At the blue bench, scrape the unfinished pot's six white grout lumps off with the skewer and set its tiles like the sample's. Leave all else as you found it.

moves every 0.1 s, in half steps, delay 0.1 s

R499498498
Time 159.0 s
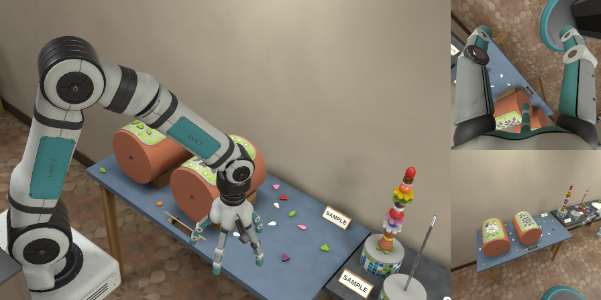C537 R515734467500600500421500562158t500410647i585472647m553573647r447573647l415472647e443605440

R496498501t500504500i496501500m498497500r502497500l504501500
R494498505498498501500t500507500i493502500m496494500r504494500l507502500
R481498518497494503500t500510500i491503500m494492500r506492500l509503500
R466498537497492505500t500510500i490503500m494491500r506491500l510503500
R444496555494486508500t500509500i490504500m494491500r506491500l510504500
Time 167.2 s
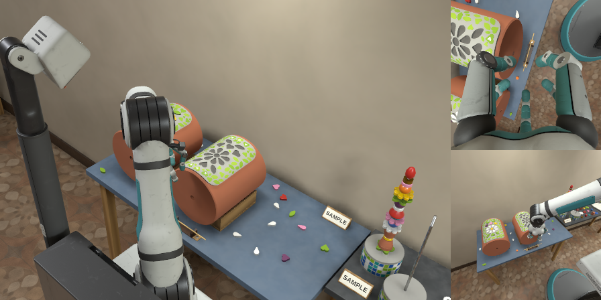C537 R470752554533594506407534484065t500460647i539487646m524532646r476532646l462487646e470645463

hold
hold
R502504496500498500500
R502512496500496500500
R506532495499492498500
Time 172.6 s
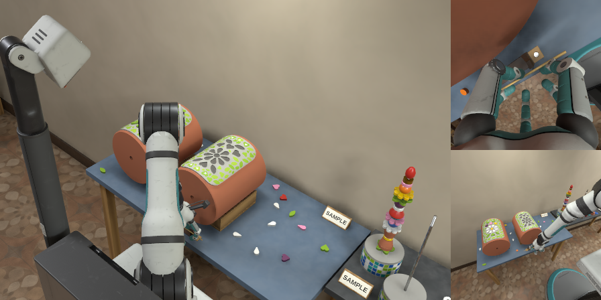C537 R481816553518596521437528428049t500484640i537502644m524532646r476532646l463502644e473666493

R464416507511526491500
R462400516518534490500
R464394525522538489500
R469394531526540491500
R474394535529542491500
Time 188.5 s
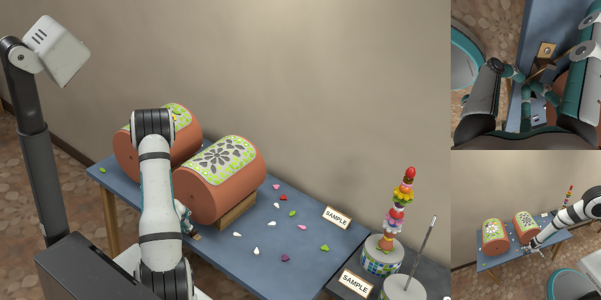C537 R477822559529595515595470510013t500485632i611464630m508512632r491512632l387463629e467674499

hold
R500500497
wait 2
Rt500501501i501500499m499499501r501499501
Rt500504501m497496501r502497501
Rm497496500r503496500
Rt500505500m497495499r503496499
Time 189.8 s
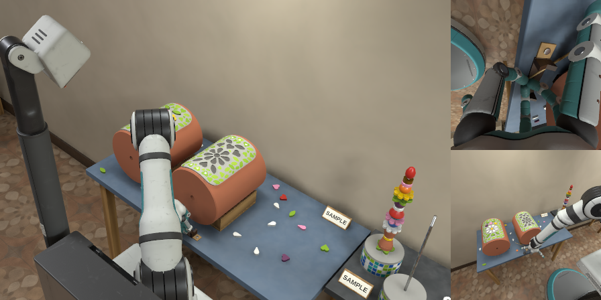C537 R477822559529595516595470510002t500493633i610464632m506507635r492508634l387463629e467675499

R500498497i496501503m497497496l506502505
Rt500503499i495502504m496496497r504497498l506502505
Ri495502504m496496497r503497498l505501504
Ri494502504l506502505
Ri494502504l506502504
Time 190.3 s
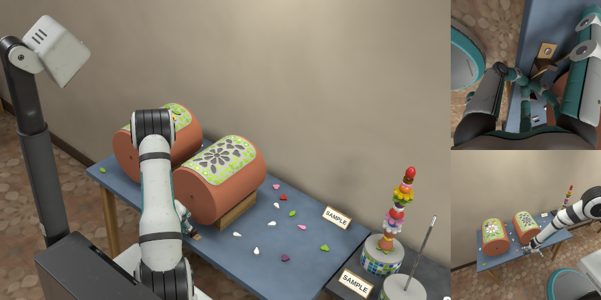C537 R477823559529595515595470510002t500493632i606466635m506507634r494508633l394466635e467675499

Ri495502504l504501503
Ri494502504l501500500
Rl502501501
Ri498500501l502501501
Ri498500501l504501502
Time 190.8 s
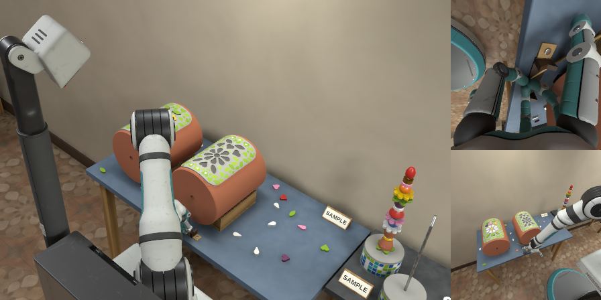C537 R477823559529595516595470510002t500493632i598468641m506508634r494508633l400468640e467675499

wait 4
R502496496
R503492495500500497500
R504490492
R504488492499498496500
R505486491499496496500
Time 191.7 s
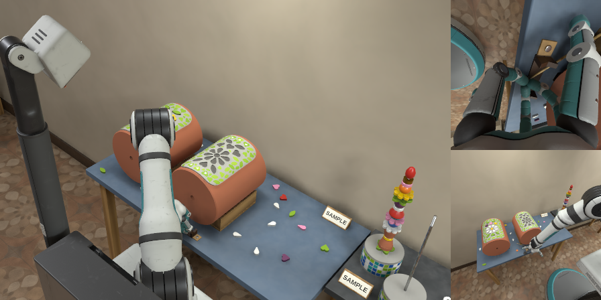C537 R477822558530594516594469510002t500493632i597468641m506507634r494508633l403468641e467674498

R507484486499494496500
R509484482499492496500
R510484481499488496500
R510486481499484496500
R513486481501482494500
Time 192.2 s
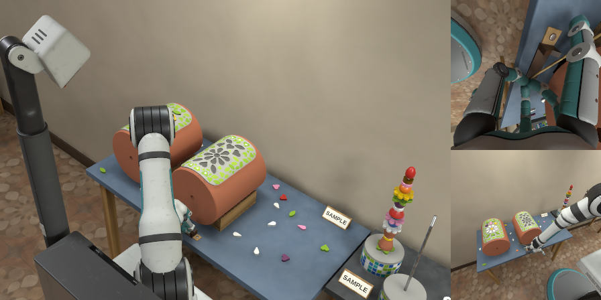C537 R479818555532593517592465517002t500493632i597468641m506507634r494508633l403468641e467670496

R515486480499482493500t500502498i499501500m496495495l501500501
R515486480499480493500
R516486482502478493500
R520488483502478493500
R523488484502476493500
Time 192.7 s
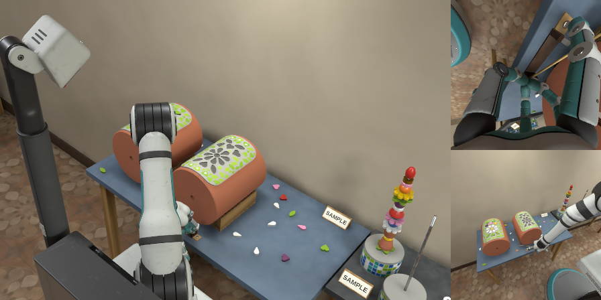C537 R483815550534591523585460534002t500493632i596469641m506507634r494508633l404468642e469666492

R524488485501476494500
R524488488502476496500
R525490489502476496500
R524494491502476496500
R522498492502478496500
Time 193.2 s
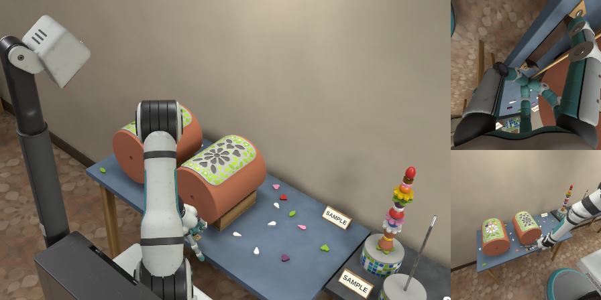C537 R490812548532589532574455551002t500493632i596469641m506507634r494508633l404468642e473662489

R522498495500480497500
R519498495500480497500
R519498497500482497500
R516498497500484497500
R514498498500488497500
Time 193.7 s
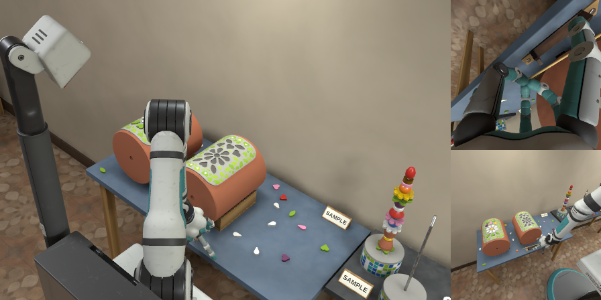C537 R495812547528588538561453564002t500493632i596469641m506507634r494508633l404468642e478661488

R509500498499492498500
R506500498500496500500
R503498497500498500500
hold
hold
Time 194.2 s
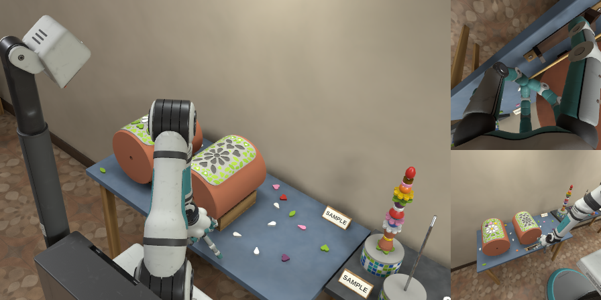C537 R497812547526588539556453568002t500493632i596469641m506507634r494508633l404468642e480661488

hold
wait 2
R502502499
R503506500499500498500
R501510502496502498500
R500512500496502498500
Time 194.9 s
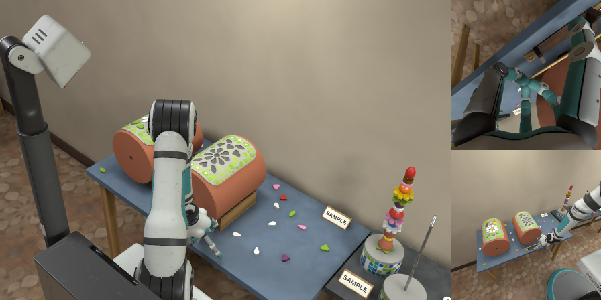C537 R497813547527588539556453568002t500493632i596469641m506507634r494508633l404468642e480662489

R502512499496502498500
R503512500
R502512499t500502499m495495494
R500510497
R500506497
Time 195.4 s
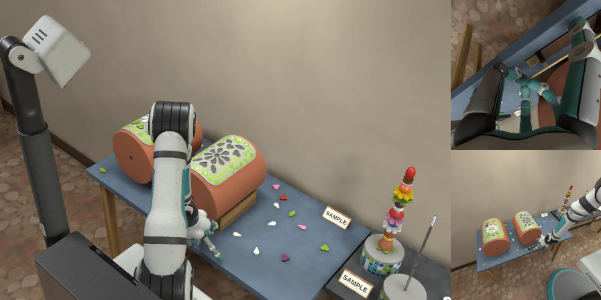C537 R498817548528589536556455569002t500493632i596469641m506507634r494508633l404468642e480665492

R500504500
hold
R500500497
hold
hold
Rt500501500m498498498r502499499
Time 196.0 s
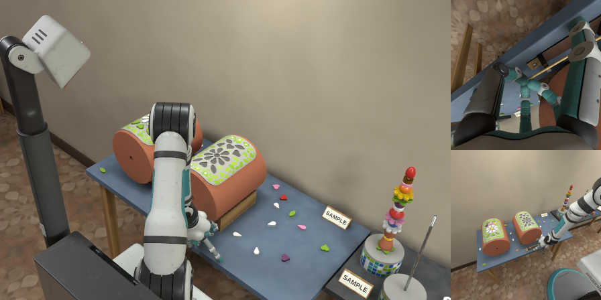C537 R498818548529589535556455569002t500493632i596469641m506507634r493507633l404469642e479666493

Rt500500501m500499500r501500500
Rt500499500m500501500r500501500
Rm500501500r499501500
Rt500498499m500501499
Rt500498500m501502500r499502500
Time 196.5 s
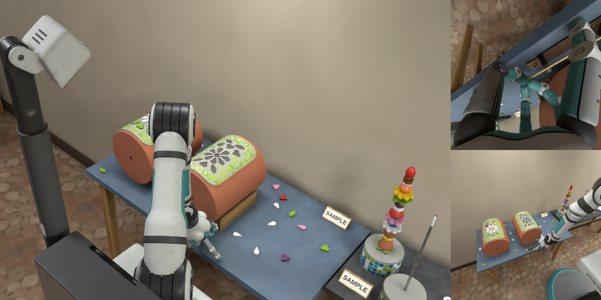C537 R498818548529589535556455569004t500492633i596469641m507508634r493508634l404469642e479666493

Rt500494500i501499499m503504499r498504499l499499499
Rt500493500i508497495m503506499r497505499l493497496
Rt500494500i510496493m502504499r498504499l490496493
Ri510497493l484494487
Ri508497494l490497491
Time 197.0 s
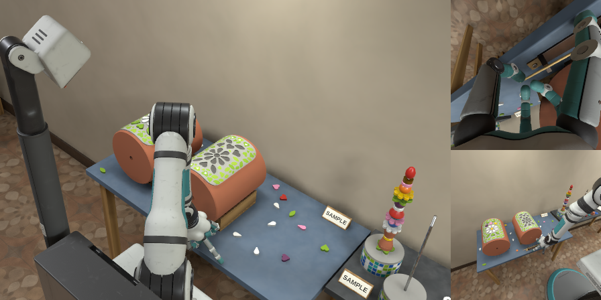C537 R498818548528589535556455569016t500484632i603466637m510513633r490513632l396466637e480666493

Ri506498496
Ri505499496l496499496
Ri504499497l496499496
hold
Ri503499497l496499496
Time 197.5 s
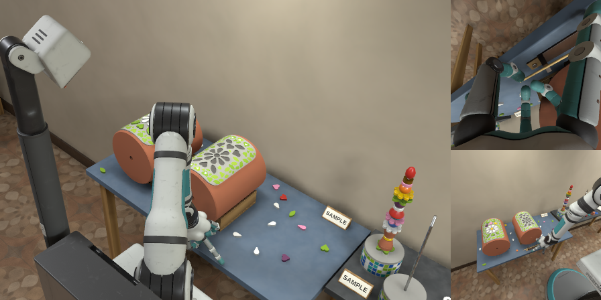C537 R498818548528589536556454569017t500484632i610464632m510513633r490513632l391465633e480666493

Ri502499498
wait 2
R500496497
R499492496
R498484494
R494474492
R483466486496494498500
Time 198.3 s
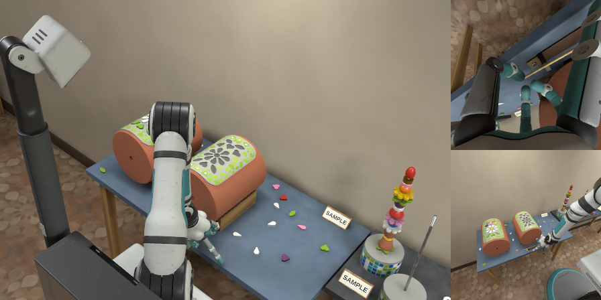C537 R497817547528589536556454569017t500484632i613463629m510513633r490513632l391465633e479665492

R469464479492488496500
R454470479488480495500
R442478478484472493500
R435482479482468494500
R438484479482468497500
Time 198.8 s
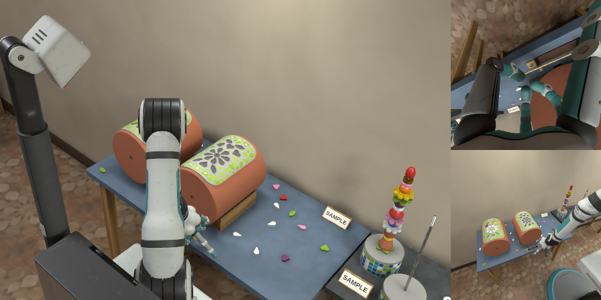C537 R488809543527591532544459580017t500484632i613463629m510513633r490513632l391465633e474658485

R448486481486474499500
R459490485489480499500
R475492489494486499500
R488496495497492500500
hold
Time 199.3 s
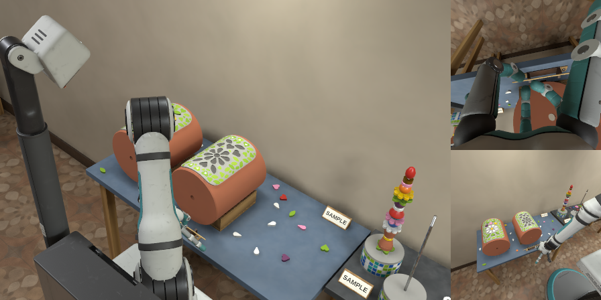C537 R475806539523594527524468592017t500484632i613463629m510513633r490513632l391465633e469655480

hold
hold
Rt500499501m500501500r500500501l498499498
Rt500491507i496501503m505507507r495507507l501500501
Rt500472515i488504509m518526516r482525516l509503506
Rt500446516i479507514m530542516r470542516l517506511
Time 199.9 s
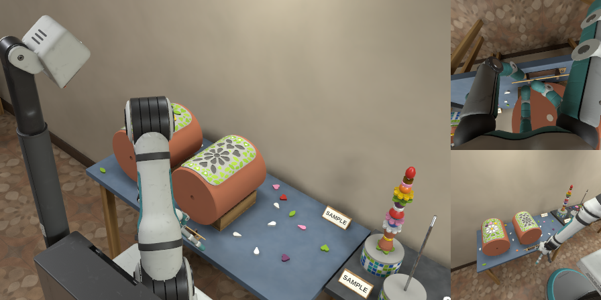C537 R474806539523594526523469592025t500479636i611464631m512516636r488516636l392465634e468655480

Rt500441508i478507513m537551507r463551507l520507511
Rt500456500i483506509m528538499
Rt500475496m517523496r484523496l509503504
hold
hold
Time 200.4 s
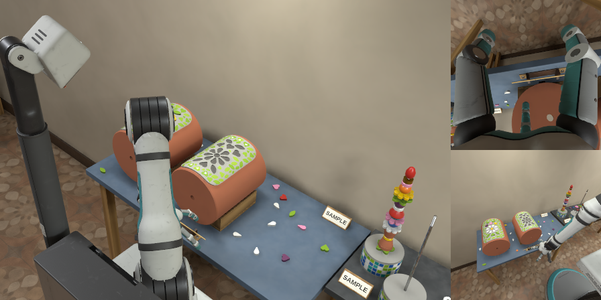C537 R474806539523594526523469592158t500413647i587472646m552571647r449571647l413472646e468655480

Rt500498500i499500501
Rt500499500
Rt500505500i497501501m499498500r501498500l502500500
R500498497500498500500t500509500i493502500m497495500r503496500l505502500
R502498499499492498500t500511500i491503500m495493500r505493500l508502500
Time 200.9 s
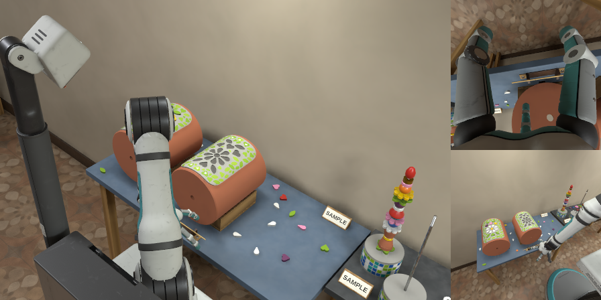C537 R474806539523594526523469592158t500413647i584473647m552572647r448572647l416473647e468655480

R503498500493480495500t500509500i490503500m494492500r506492500l510503500
R504500505491466492500t500508500i490503500m494492500r506491500l510503500
R504502507487452487500i490503500m494491500r506491500l510503500
R505502509484442484500t500504500i489503500m494491500r506491500l510504500
R506500508484436484500t500504500i489504500m494491500r506491500l511504500
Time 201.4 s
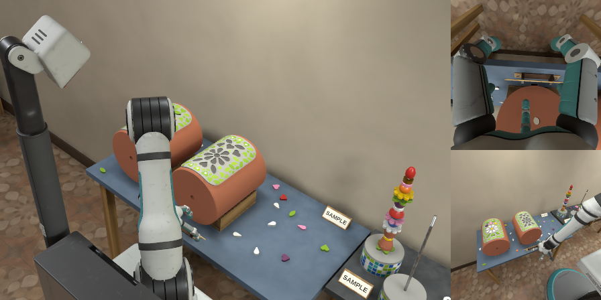C537 R475807540522594525492476597131t500426647i569478647m544559647r457559647l430477647e469655481

R506500508484432484500t500506500i489504500m493491500r507491500l511504500
R505500509483432483500t500507500i489504500m493492500r507491500l511503500
R505502509483432483500t500508500i489503500m493491500r507491500l511503500
R505502509483432483500t500508500i489503500m493491500r507491500l511503500
R505500509484432484500t500508500i489504500m493491500r507491500l511504500
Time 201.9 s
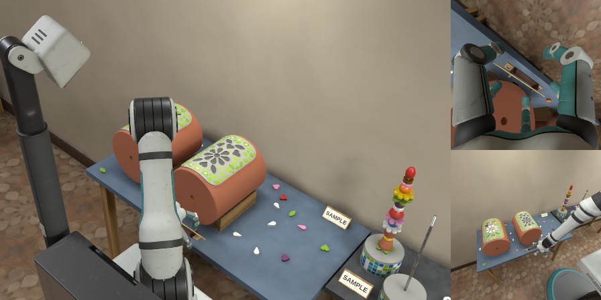C537 R476808543521595524434496575104t500435647i553483647m534547647r466546647l446482647e470657483

R506500510484432484500t500509500i489504500m493491500r507490500l511504500
R506502510484432484500t500509500i490503500m493490500r507490500l511504500
R505502509484430484500t500509500i495502500m497495500r503495500l505502500
R505500509484430484500t500510500i496501500m497495500r503496500l505501500
R505500509484432484500t500511500
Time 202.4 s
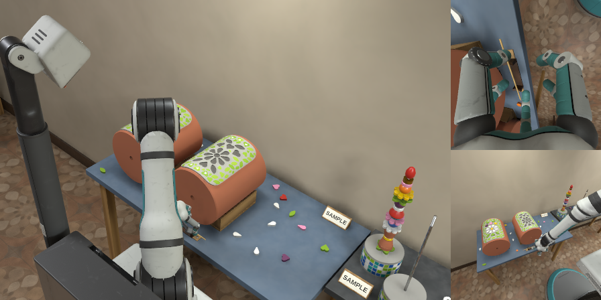C537 R477808546520595523405514527077t500447647i540487647m526535647r475535647l459487647e471658485

R505502509484432484500t500504498i494502498m496494498r504494498l506502498
R505502509486430486500t500514496i481506493m487483493r512483493l520507493
R505500509486430486500t500503500i501500500m500500499r500500499l499500500
R505500509486434486500t500508499i494502498m496494498r504495498l507502498
R505500509487438487500t500497501i510497503m506509503r494509503l490497503
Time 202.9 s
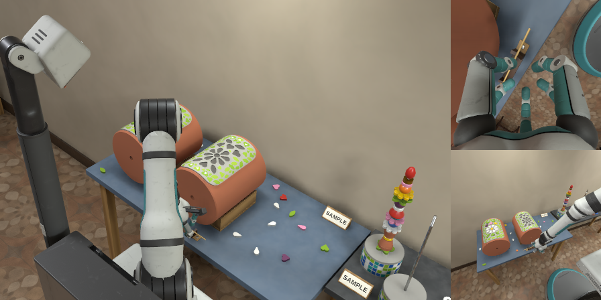C537 R479809549519596522414527457052t500462646i531490644m519526644r481526644l470490644e472660486

R504500507489450491500t500498501m504506502
R503500503492464494500
R502500499496478495500
R502498499499488498500
hold
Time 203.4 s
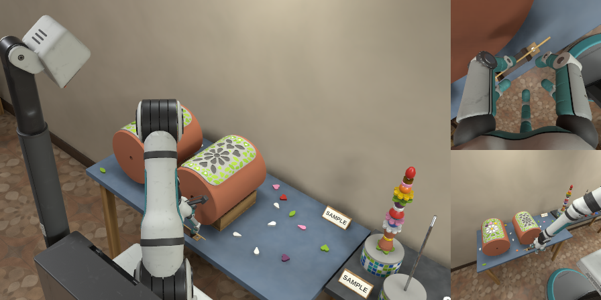C537 R479810551518596521437528428064t500460647i538488646m523532646r477532646l462488646e473661488

hold
hold
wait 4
R500506500
R501514502
R504522505
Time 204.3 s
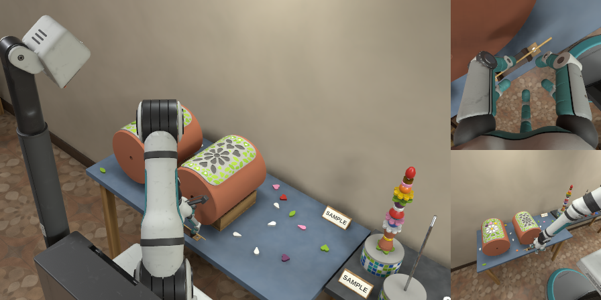C537 R480811551518596521437527427064t500460647i538488646m523532646r477532646l462488646e473661488

R505526506
R505528503
R504524502
R504516502
R503510500
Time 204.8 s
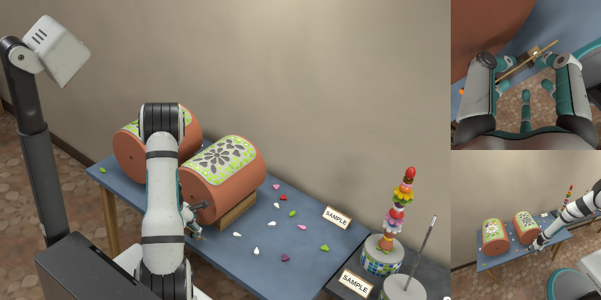C537 R481818553518596521437527427064t500460647i538488646m523532646r477532646l462488646e473666493

R502504499
hold
hold
Rt500510499
Rt500512503
Rt500518499
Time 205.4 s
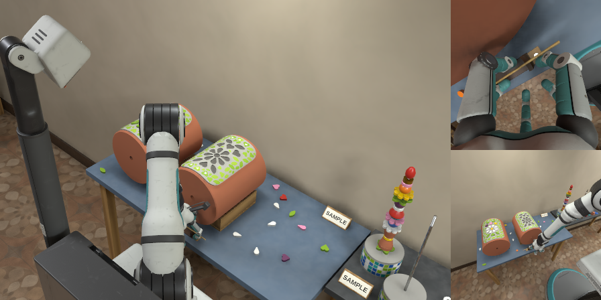C537 R481819553518596521437527427061t500464647i538488646m523532646r477532646l462488646e474667494

Rt500526490
Rt500533478
Rt500532477
Rt500530476
Rt500529475l500491501
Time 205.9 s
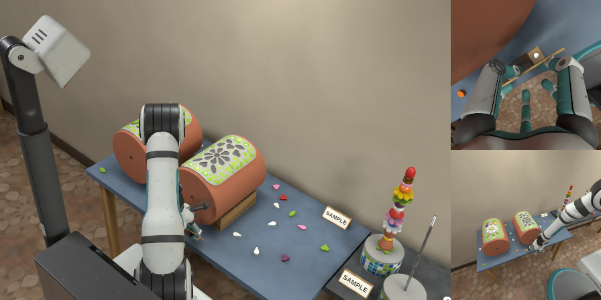C537 R481819553518596521437527427051t500480644i538497645m523532646r477532646l462497645e474667494

Rt500529475i501490502
Rt500528475i501489502
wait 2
R499494498
R499490498
R495478494502502499500
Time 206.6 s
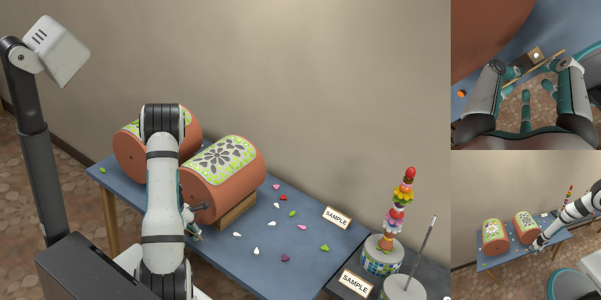C537 R481819553518596521437527427050t500482642i538499645m523532646r477532646l462499644e473667494

R491462492502504499500
R477436498506514495500
R468416506509526489500
R463402515517534489500
R464394525522538489500
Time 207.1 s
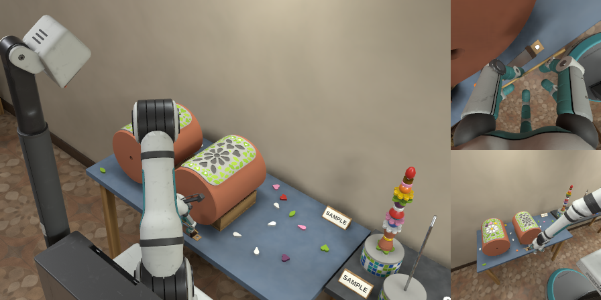C537 R477806553524594523431533435050t500482642i538499645m523533646r477532646l462499644e470660486

R469392531525540489500
R475392536529542491500
R485396538532544494500
R493402542536548496500
R509414545538554499500
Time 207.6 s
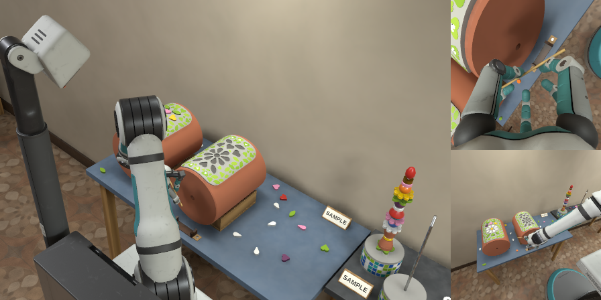C537 R470777562542585532417550475050t500482642i538499645m523533646r477532646l462499644e464651474

R524422548540558501500
R537434547541558502500
R544442547542558504500
R550448547544560505500
R554452549545558504500
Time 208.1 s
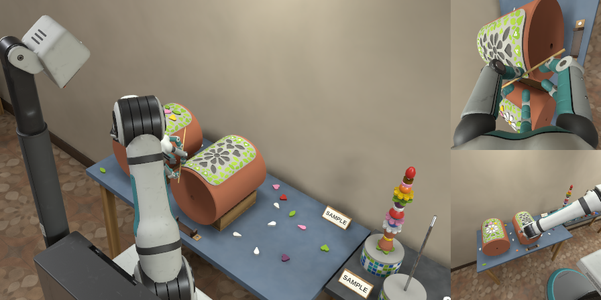C537 R477758575559573535420546538050t500482642i538499645m523533646r477533646l462499644e464651474

R555458548548556504500
R554466543547552503500
R545480535540542501500
R533496524530530501500
R517506511517516502500
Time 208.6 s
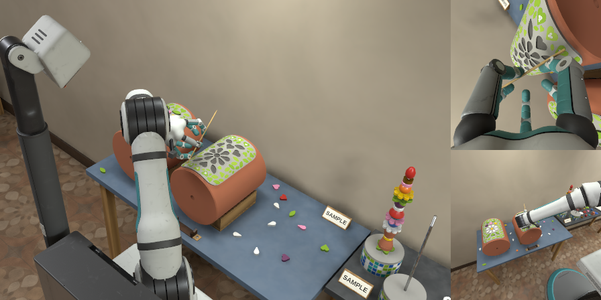C537 R491748588572562530450518585050t500482642i538499645m523533646r477533646l462499644e466657483

R507508502
R503504497502500499500
R500500497
hold
hold
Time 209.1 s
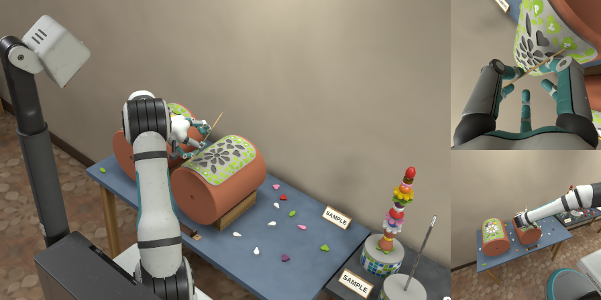C537 R493750590574560529456511589050t500482642i538499645m523533646r477533646l462499644e466659485

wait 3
R497504500
R495512504
R494512505
R496508501
R504500492
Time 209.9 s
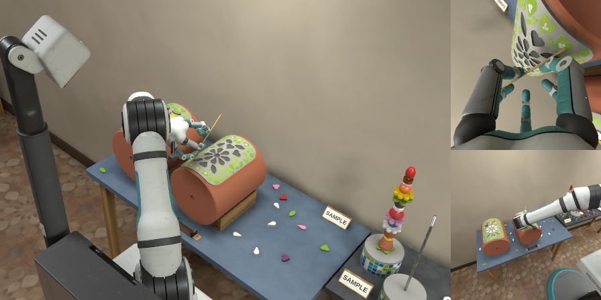C537 R492752591574560529456511589050t500482642i538499645m523533646r477533646l462499644e465661487

R510494484
R512492480
R510494481
R507496486
hold
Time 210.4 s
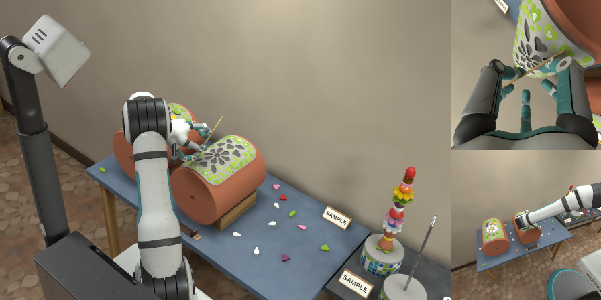C537 R494751588574560529456511589049t500482642i538500645m523533646r477533646l462499644e466659485

hold
hold
R497500505
R492502512
R489504515
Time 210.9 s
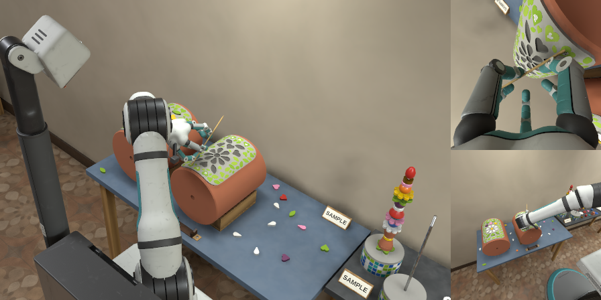C537 R494751588574561529456511589049t500482642i538499645m523533646r477533646l462499644e466659485

R492504512
R500500500
R508494488
R513492481
R513494481
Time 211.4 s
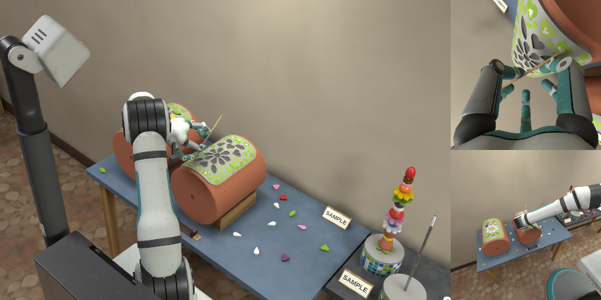C537 R494752589574561529456511589049t500482642i538500645m523533646r477533646l462499644e466660486

R503498495
R495502507
R492504515
R492504515
R498500501
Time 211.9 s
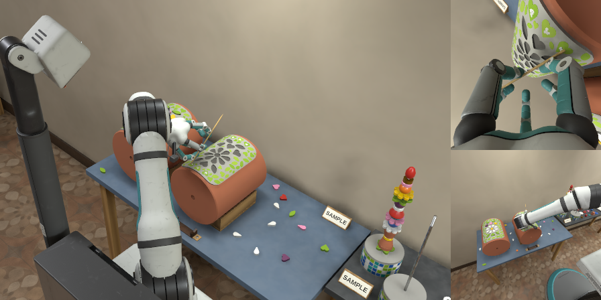C537 R493752590574561529456511589049t500482642i537499645m523533646r477533646l462500644e466660486

R507494489
R513492481
R511494483
R503498495
R495502507
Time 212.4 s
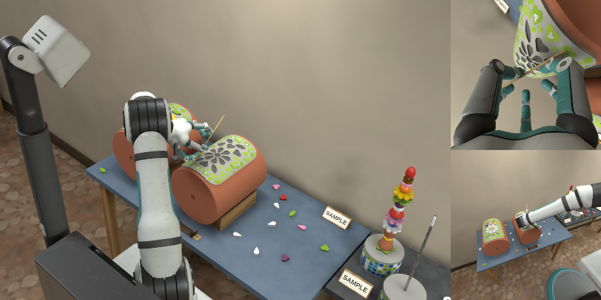C537 R495751588574561529456511589049t500482642i538500644m523533646r477533646l462500644e467659485

R490504513
R490504513
R498500501
R507494489
R513492481
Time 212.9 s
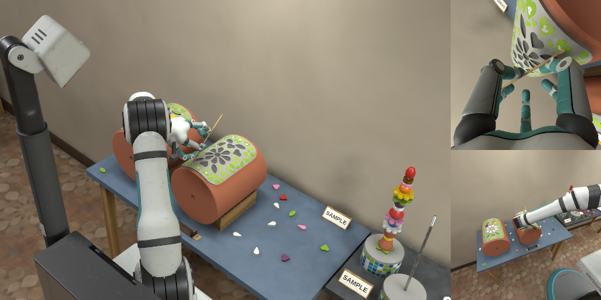C537 R494752590574561529456511589049t500482642i538500644m523533646r477533646l462500644e466661487

R513494484
R503498495
R495500507
R490504513
R490504513
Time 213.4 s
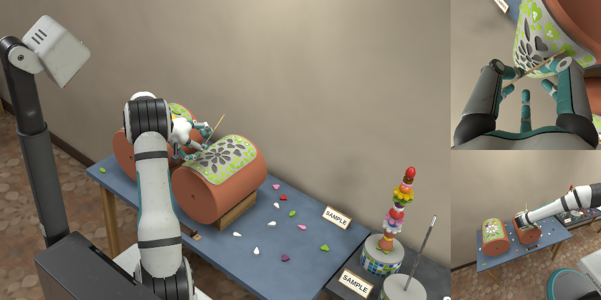C537 R495752590574561529456511589049t500482642i538500645m523533646r477533646l462500644e466660486

R498500501
R507494489
R513492481
R513494481
R503498495
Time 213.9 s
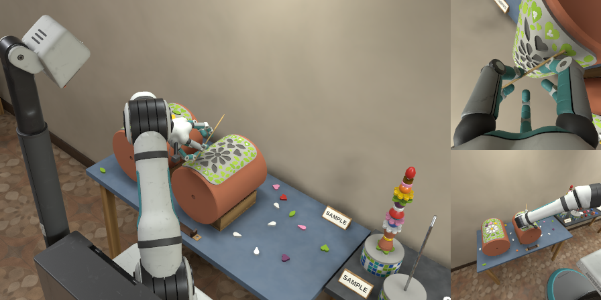C537 R495751589574561529456511589049t500482642i538500645m523533646r477533646l462500644e467660486

R495500507
R490504516
R490504513
R495496504
R502486493
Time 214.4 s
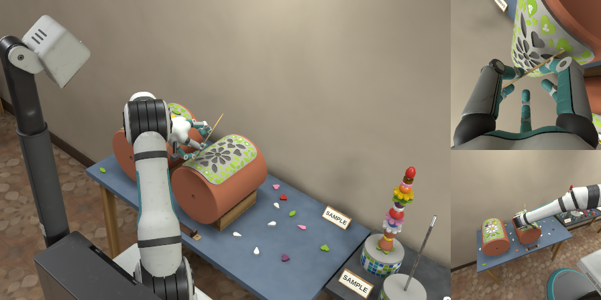C537 R494752592574561529456511589049t500482642i538500645m523533646r477533646l462500644e466661487

R509480482
R514482476
R515490474
R515498474
R512504477
